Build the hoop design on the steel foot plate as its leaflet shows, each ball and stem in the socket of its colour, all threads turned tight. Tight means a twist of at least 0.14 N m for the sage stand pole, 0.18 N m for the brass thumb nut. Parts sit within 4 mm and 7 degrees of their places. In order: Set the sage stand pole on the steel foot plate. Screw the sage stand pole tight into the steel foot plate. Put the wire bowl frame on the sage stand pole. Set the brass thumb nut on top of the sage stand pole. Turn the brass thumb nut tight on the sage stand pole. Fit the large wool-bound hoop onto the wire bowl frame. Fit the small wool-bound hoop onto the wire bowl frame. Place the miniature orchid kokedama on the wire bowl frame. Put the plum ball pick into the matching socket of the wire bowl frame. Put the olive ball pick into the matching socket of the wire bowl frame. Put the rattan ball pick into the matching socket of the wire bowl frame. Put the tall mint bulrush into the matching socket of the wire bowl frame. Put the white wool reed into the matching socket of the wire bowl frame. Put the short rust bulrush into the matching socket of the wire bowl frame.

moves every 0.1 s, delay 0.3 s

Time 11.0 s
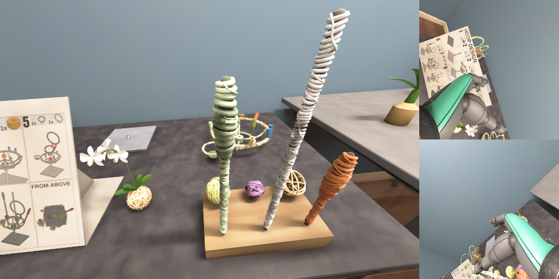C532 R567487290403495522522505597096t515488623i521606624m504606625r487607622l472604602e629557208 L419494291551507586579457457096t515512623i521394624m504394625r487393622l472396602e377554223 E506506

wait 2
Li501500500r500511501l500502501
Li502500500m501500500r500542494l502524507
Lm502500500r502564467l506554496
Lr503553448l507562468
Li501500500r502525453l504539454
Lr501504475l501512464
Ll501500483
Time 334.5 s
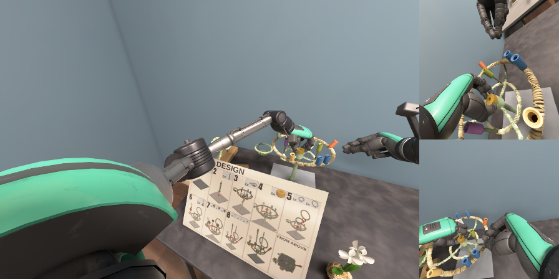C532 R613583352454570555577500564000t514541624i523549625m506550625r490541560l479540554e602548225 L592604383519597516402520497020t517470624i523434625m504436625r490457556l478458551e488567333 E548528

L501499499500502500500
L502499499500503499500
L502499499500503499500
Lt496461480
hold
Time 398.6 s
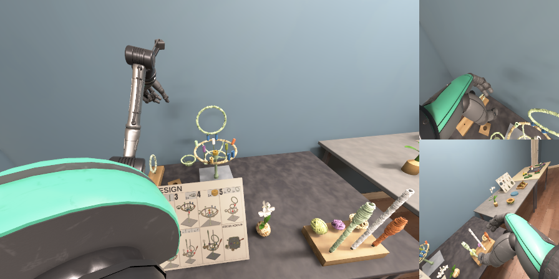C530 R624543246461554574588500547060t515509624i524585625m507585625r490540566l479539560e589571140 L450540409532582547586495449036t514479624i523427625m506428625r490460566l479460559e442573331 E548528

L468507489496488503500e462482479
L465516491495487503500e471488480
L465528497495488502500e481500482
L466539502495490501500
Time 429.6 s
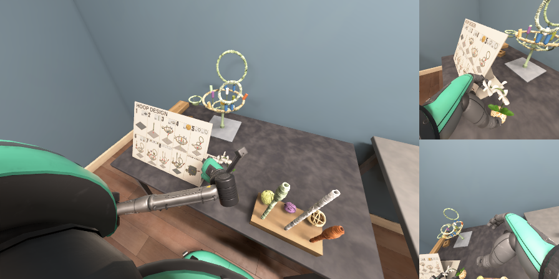C545 R607534291435554553563500577076t515501624i524592625m507593625r490540566l479539560e617565181 L511628335537580548579500439076t515499624i524408625m506408625r490460566l479461560e431599284 E526542

R487464479 L470481507489503502500e470476511
R487467481 L475473522485505503500
R490471484 L479467531483507503500
R492475486 L479464534483509501500
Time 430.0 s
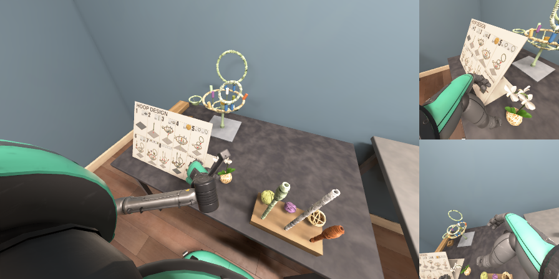C545 R602521283435554554563499577076t515501624i524592625m507593625r490540566l479539560e619561182 L498624330537583542578497437076t515499624i524408625m506408625r490460566l479461560e419594281 E526542

R493479488 L479461532485510498500
R493483490 L480459530487511495500
R496489493 L480459527490513491500
R499495497 L481458524494514489500
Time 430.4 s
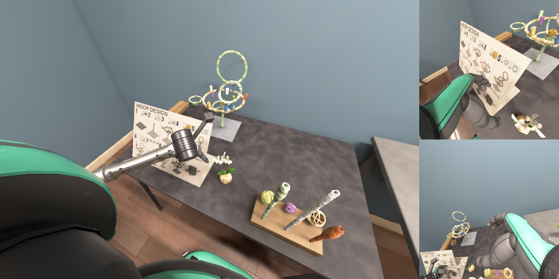C545 R598509276435554553563499577076t515501624i524592625m507593625r490540566l479539560e621554182 L488611342538591517571483431076t515499624i524408625m506407625r490460566l479461560e410583288 E526542

L482456520498513488500
L483455518500513487500
L483457515503513487500
L484459512505512487500
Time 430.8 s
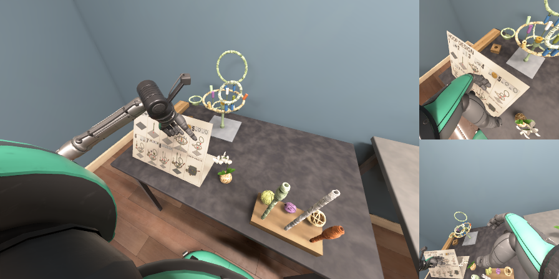C545 R597505273435554553563499578076t515501624i524592625m507593625r490540566l479539560e622551182 L481593352551586497553466422076t515499624i524408625m506407625r490460566l479461560e403573290 E526542

L484462508507512488500
L484463505509511489500
L483466503511510489500
L484467501512510489500
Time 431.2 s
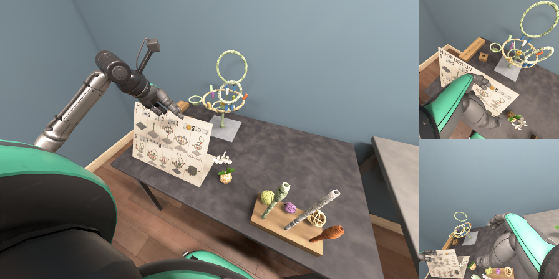C545 R597505274435554553563500578076t515501624i524592625m507593625r490540566l479539560e622551182 L474574358565575490531462413076t515499624i524408625m506407625r490460566l479461560e400572287 E526542

L484469499512510490500
L484470498512509491500
L485473497512508491500
L487476497511507492500
